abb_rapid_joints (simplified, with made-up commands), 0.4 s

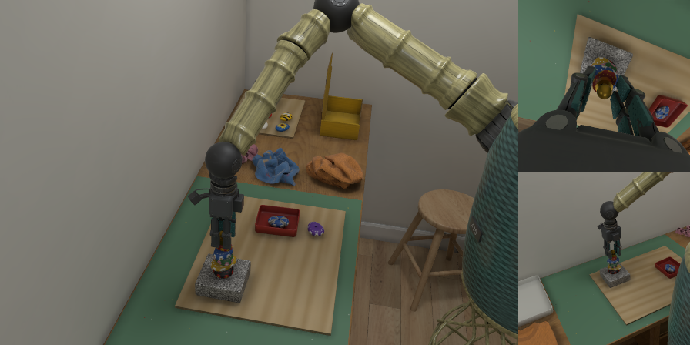R joints 121 30 38 102 113 53 62, 753 -175 180, 0 0 -100, -17 -99 0, 38. Torso joints 710. Camera 695 935 1112, -2 -83 -55, -100 0 3
MoveAbsJ [120.6,30.0,38.2,102.0,113.5,53.0,61.8], v10, fine, tool0;
g_MoveTo 37.7;
Set_torso [709.7];

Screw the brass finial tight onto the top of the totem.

MoveAbsJ [117.0,33.5,44.2,102.0,108.7,57.6,15.6], v60, fine, tool0;
